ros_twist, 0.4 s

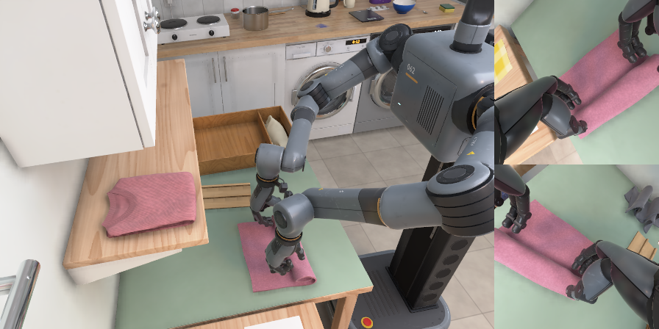R 516 19 887, -53 3 -85, 85 1 -53, 34, tips 17 21 123, 26 72 125, 6 72 125, -13 41 67. L 507 182 886, -54 -3 -84, -84 -1 54, 34, tips 16 -21 123, 26 -72 125, 6 -72 125, -13 -41 67. Base. Camera 686 715 1699, -10 -76 -64, -98 17 -5

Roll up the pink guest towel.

right_twist: {linear: {x: -0.021, y: 0.001, z: 0.006}, angular: {x: 0.01, y: -0.68, z: 0.00}}
right_gripper: {position: 0.040}
right_thumb: {thumb_x: 0.000, thumb_y: -0.004, thumb_z: 0.000}
right_index: {index_x: 0.000, index_y: 0.005, index_z: 0.000}
right_middle: {middle_x: 0.000, middle_y: 0.005, middle_z: 0.000}
right_ring: {ring_x: 0.000, ring_y: 0.000, ring_z: 0.000}
left_twist: {linear: {x: -0.023, y: 0.000, z: 0.005}, angular: {x: -0.01, y: -0.68, z: 0.00}}
left_gripper: {position: 0.040}
left_thumb: {thumb_x: 0.000, thumb_y: 0.008, thumb_z: 0.000}
left_index: {index_x: 0.001, index_y: -0.004, index_z: 0.000}
left_middle: {middle_x: 0.000, middle_y: -0.005, middle_z: 0.000}
left_ring: {ring_x: 0.000, ring_y: 0.000, ring_z: 0.000}
cmd_vel: {linear: {x: 0.000, y: 0.000}, angular: {z: 0.000}}
